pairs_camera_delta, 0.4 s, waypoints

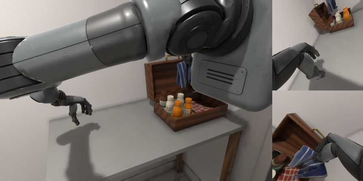R 272 -161 932, 18 79 59, -27 -54 80, 0, tips 14 38 124, 24 52 125, 6 54 126, -13 48 121. L -240 119 773, 18 87 47, -45 49 -74, 56, tips 17 -10 124, 27 -83 125, 6 -83 125, -16 -83 121. Camera 537, -3 -92 -40

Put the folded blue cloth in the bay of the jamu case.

R: position x=+61 y=+28 z=+26 rotation rx=-13.6 ry=-5.1 rz=+1.3 grip=+1 thumb thumb_x=+9 thumb_y=+45 thumb_z=-25 index index_x=-2 index_y=-26 index_z=-13 middle middle_x=+0 middle_y=-17 middle_z=-9 ring ring_x=-1 ring_y=+1 ring_z=+0 | L: position x=+0 y=+0 z=+0 grip=+1 thumb thumb_x=+0 thumb_y=+0 thumb_z=+0 index index_x=+0 index_y=+0 index_z=+0 middle middle_x=+0 middle_y=+0 middle_z=-1 ring ring_x=+0 ring_y=+0 ring_z=+0
